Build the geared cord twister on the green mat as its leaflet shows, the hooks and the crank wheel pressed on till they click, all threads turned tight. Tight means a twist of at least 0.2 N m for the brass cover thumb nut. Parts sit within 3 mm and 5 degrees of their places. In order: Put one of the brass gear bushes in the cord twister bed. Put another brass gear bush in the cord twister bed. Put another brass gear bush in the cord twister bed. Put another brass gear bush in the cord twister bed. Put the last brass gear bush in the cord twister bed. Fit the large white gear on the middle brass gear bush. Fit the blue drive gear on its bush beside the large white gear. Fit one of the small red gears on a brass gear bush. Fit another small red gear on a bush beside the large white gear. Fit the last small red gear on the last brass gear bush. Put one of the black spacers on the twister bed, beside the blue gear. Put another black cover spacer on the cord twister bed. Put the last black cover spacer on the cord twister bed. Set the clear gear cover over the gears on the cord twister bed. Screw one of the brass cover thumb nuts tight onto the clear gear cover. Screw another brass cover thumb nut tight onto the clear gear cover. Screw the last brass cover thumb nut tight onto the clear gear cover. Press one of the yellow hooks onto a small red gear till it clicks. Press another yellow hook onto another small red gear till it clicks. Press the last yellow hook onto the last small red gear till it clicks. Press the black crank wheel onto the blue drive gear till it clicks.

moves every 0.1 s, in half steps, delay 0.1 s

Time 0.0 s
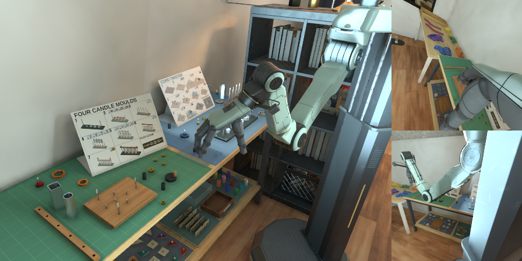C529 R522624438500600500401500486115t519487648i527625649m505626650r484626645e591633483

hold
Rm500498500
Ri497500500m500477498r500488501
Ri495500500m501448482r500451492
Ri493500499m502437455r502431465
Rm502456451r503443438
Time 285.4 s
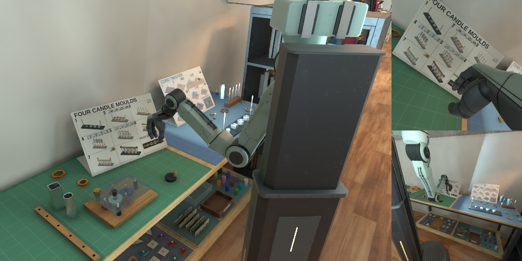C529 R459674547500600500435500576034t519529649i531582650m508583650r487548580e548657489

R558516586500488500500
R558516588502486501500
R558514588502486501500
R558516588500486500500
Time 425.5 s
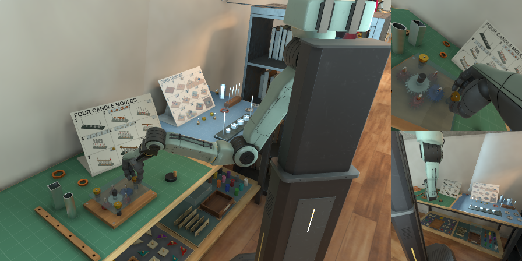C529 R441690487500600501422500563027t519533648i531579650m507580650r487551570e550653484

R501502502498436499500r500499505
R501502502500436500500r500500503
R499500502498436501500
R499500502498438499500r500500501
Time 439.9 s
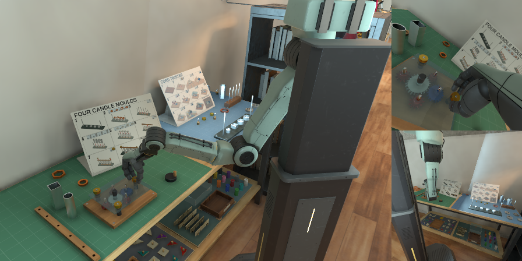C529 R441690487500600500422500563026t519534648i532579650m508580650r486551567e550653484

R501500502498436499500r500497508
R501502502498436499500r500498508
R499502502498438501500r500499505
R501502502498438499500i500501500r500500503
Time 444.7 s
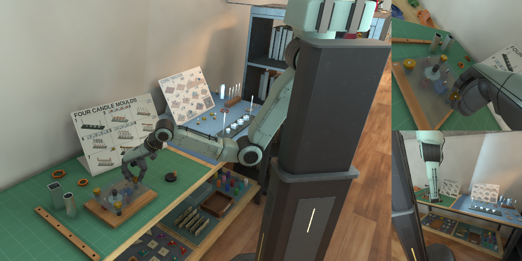C529 R441690487500600500402500520016t519539648i530574649m507574649r486552567e555655490

R499500496500496500500t502512497i499494498m500494498
R499500496501494498500t499500500i501500500m500501500
R501500498501488498500t500499500i500501500
R501500498500468500500
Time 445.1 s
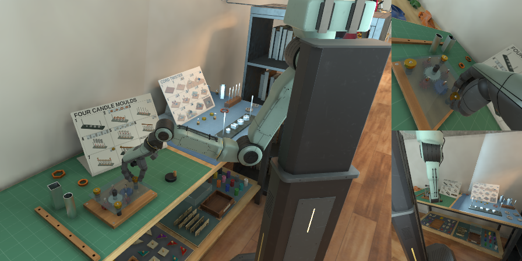C529 R441690487500600500402500518018t518537649i530575650m507574650r486552567e555655490

R501500498500446500500i499501500m500501500
R500502500500438500500t500499500i500502500m500502500
R500502500500436500500t500497499i500503499m500502499
R499500502500434500500i500502500m500502499
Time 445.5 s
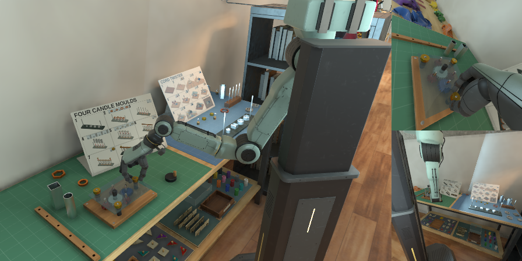C529 R441690487500600500401500483022t519536649i530577650m507577650r486552567e553655493

R499500504498444499500i500499500m500501500
R499500504498470499500t501499500i500499500r500498505
R501500502t501500501m501500501r500498506
Ri501501500m501500500r500499506
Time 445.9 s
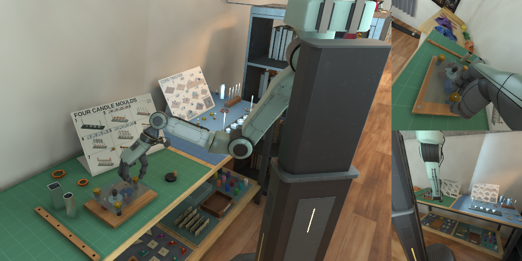C529 R441690487499600500415500447026t519533648i530578649m507579650r487551568e548652497

Ri501501501r500499506
Rr500499506
Rr500499505
R500502500
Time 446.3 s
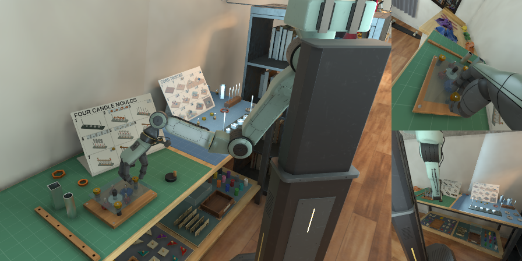C529 R441690487500600500415500447026t519533649i531579650m508579650r487549577e547652497

hold
hold
R499502498t500503500i500497500m500498500
Rt500505500i500494500m500496500
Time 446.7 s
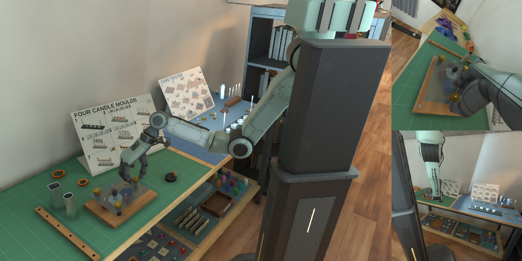C529 R441690487500600500415500447026t519533649i531579650m508579650r487549580e548652497

Rm500496500
R502502501t500499500i500494500m500495500
Rt500499500i500494500m501500500
Rt501506499i500497499m500498499
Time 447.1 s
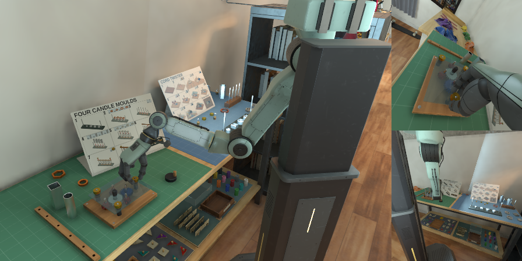C529 R441690487499600500415499447020t519535649i531573650m508575650r487549580e547652497

Rt502522494i498492497m500492496r500500498
Rt504535487i497486494m499485493r500500496
Rt505539483i497482492m499482491
Rt504537484r500500497
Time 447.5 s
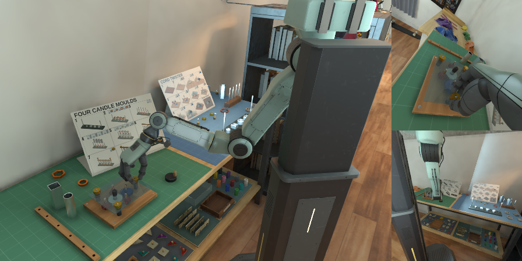C529 R441690487499600500415499447016t520537649i531571650m508575649r487549578e548652497

Rt504537484m499481492r500500497
Rr500500497
Ri496484494r500501497
R498500499500504500500r500501497
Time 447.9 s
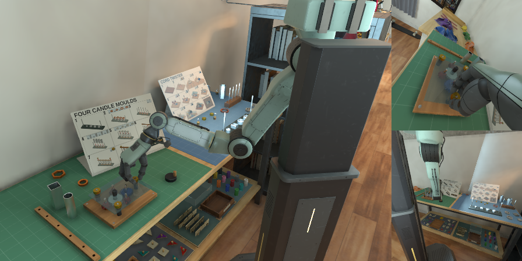C529 R441690487500600500415500447014t520538648i532570649m508575649r487549573e548652497

R498500499500514500500
R498500499500522500500r500501497
R498500499500526500500
R498500499500526500500
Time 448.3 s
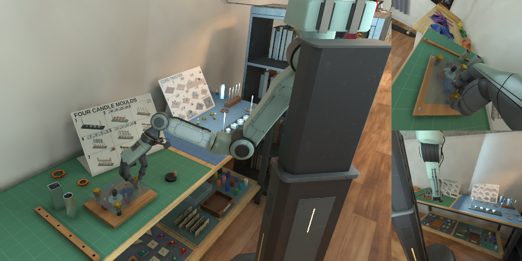C529 R441690487500600500411500455015t519538648i532570649m508575650r487550570e549653496

R498500499500526500500m499481491r500501498
R498500499500528500500
R498500501500528500500
R499500502500526500500
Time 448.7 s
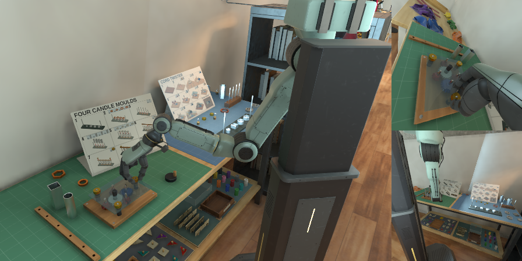C529 R441690487500600500403500474014t517538648i532569649m508575650r487551567e552654494

R499500502500526500500t508537484m499480491
R499500502500526500500
R499500502502526501500
R499500502502526501500
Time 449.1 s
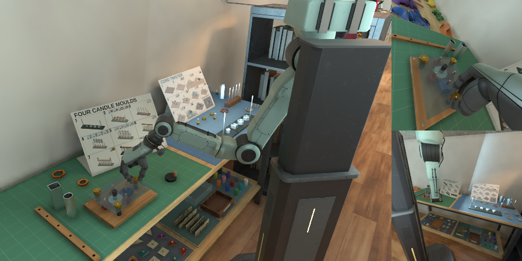C529 R441690487500600500400500494014t518539648i532569649m507575650r487552567e554655492

R499500502500526500500
R499500502500526500500
R499500502500526500500
R500500500500526500500
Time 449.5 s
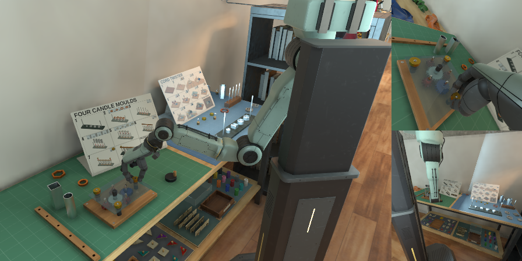C529 R441690487500600500401500514014t518539648i532569649m507575650r487552567e555655490

R499500502500526500500
R499500502500526500500t509537484i496484493m500480490
R499500502500526500500
R499500502501526498500
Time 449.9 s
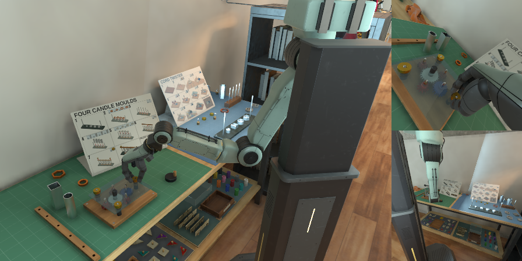C529 R441690487499600500406500533014t517539648i532569649m507575650r487552567e554655488

R500500500502526499500
R502500501502526501500
R502500501500526500500
R502500501500528500500
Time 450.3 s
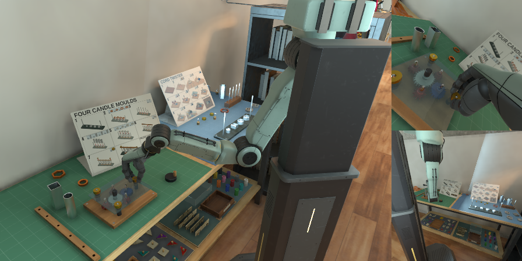C529 R441690487500600500414500551014t517539648i532569649m508575650r487552567e552654486

R502500501500528500500
R502500501500526500500t511537484i495483493m499479490
R502500501500526500500
R502500501501526498500
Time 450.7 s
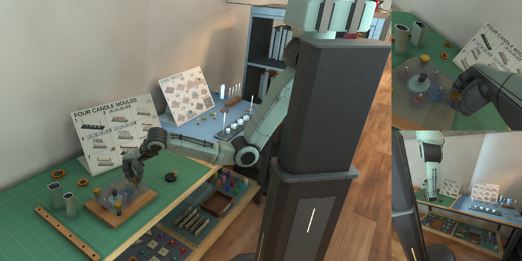C529 R440690487499600500426499567014t516539648i532569649m508576650r487552567e549652484

R502500501501526498500
R502500501500528500500
R504500501500528500500t513537484
R504500501501526498500
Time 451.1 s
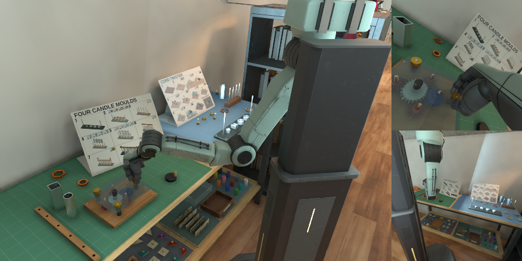C529 R440690487499600500441499580014t516539648i531569649m509576650r487552567e545650482

R504500501499528498500
R504500501498528499500
R504500499500528500500
R504500499501524498500t515537484m498477489
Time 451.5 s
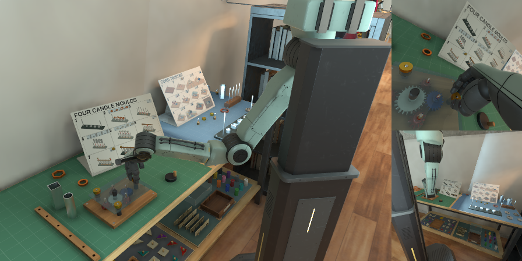C529 R440690487499600500458500591014t516539648i531569649m509576650r487552567e540647480

hold
hold
Rt492523489i497485494m499480491
Rm499483493
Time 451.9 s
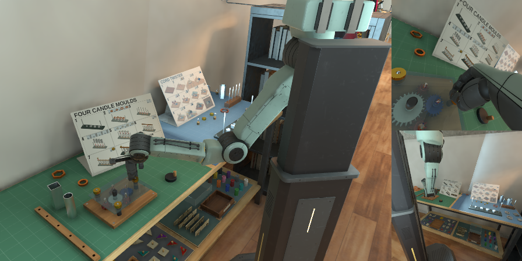C529 R439691488500600501468499595000t534558642i529567649m508571648r487552567e537645479

Rt492515493i498485494m500485493r500500501
R511498491500498500500t490501500i500494497m500492496r500499504
R511500491498494499500t490482506i501506500m501502500r500497508
R511500491499494498500t488474507i501511500m500507500r500498507
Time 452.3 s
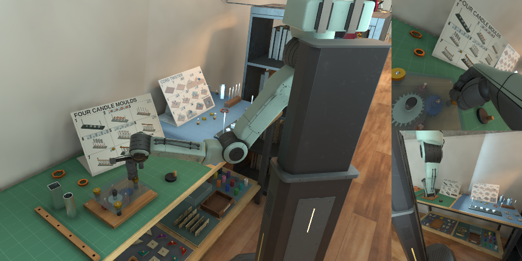C529 R439691488499600501467499594000t534559642i529568649m508572649r487551569e537645479

R510500493499482498500t487470508i501510501m501507501r500499507
R512504493499454498500t485467508m500506501r500500505
R512506501500432500500t484478502m500502500
R505500504500426500500t493494500
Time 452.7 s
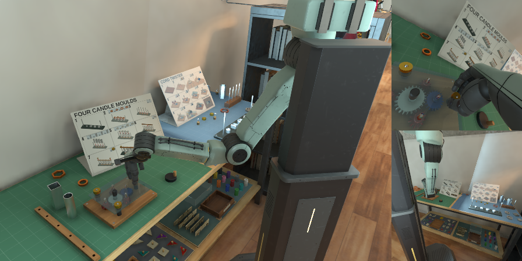C529 R440690486500600500451500587027t523533649i531579650m508580650r487549578e542648480

R501502504500428500500m500499500
R499502502499430502500t502506500m500499500
R500500500499432502500t503506500i500499500
R500500500500434500500t503514498i499495499m500496499r500500498
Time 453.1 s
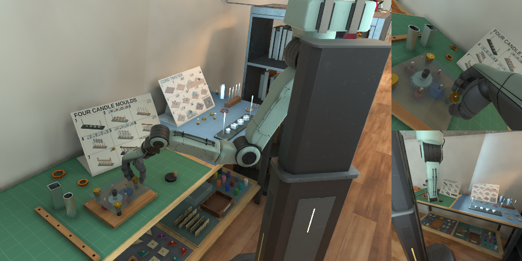C529 R441690487500600500413500549033t517527649i531579650m508580650r487549579e552654486

R499500502498440501500t502504500i500501500m500499500r500500501
R499500502498464501500i500502500
R500498500499488502500t500497500
Rm500501500
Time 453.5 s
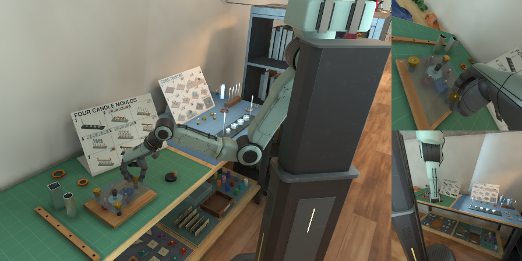C529 R441690488500600500401500510024t520535649i531579650m508578650r487549580e554655491

Rt500499500
hold
R500500500
Rt500503500i500497500m500497500
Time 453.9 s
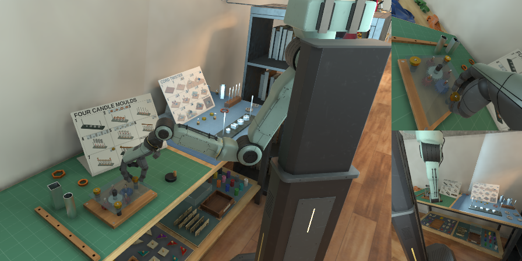C529 R441690487500600500400500510027t519533649i531579650m508579650r487549580e555655491

Rt500505500i500496500m500495500
Rt500505500i500496500m500495500
Rt500499500i500496500m500499500
Rt500499500i500496500
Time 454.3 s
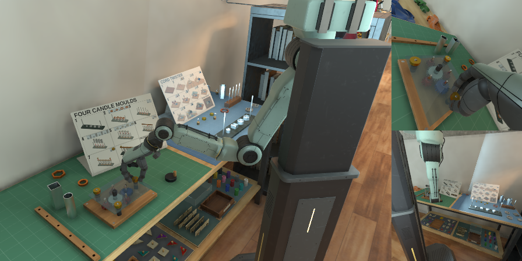C529 R441690487500600500400500510021t519536649i531575650m508576650r487549580e555655491

Rt501507498i500498499m500496498r500500499
Rt502522494i499492497m499489496r500500497
Rt503529490i498488495m499486494r500500496
Rr500500496
Rt503528490i498487496m500485494r500500497
